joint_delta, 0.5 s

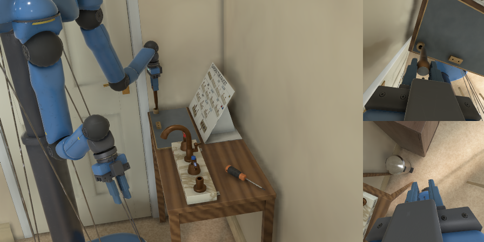R joints 40 -10 139 0 -107 0, 330 -425 271, 29 -24 -93, -64 -77 0, 24. L joints 70 16 92 0 -108 -44, 233 640 171, 0 0 -100, 44 -90 0, 29. Torso joints 824. Base. Camera 654 -1325 1009, -13 88 -47, 99 11 -6

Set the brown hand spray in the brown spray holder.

R500499501500500500500 L339443613504451663472 B500500500
